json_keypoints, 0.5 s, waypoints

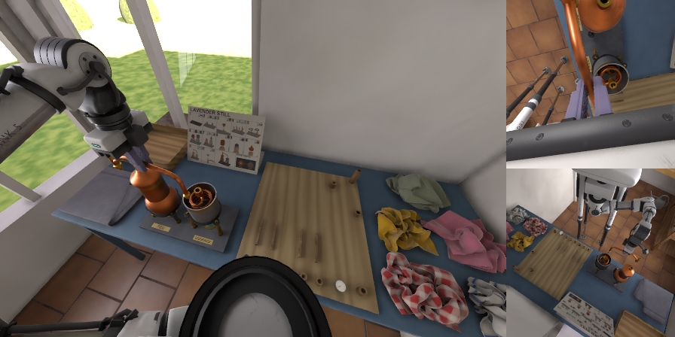R 539 283 395, 0 0 -100, 97 -24 0, 11. Base. Camera 249 2 702, 68 2 -74, 3 -100 0
{"arm": {"points": [539.1, 282.6, 514.7, 524.5, 286.9, 394.7, 554.4, 279.4, 394.8]}, "base": [0.0, 0.0, 0.000]}

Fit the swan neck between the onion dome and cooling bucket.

{"arm": {"points": [562.3, 276.0, 511.1, 553.0, 279.1, 391.1, 572.5, 274.2, 391.2]}, "base": [-0.2, 0.2, 0.000]}
